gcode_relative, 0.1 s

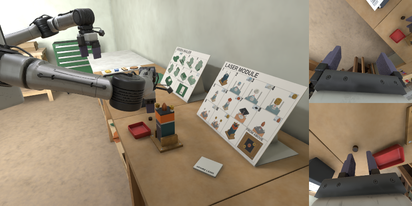R 534 -364 72, 0 0 -100, -71 -71 0, 32. L 441 -80 330, 0 0 -100, 0 -100 0, 94. Base. Camera -128 -963 495, 69 60 -40, 63 -77 -6

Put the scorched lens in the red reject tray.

T1 G91 G1 X2.6 Y3.8 Z-2.3
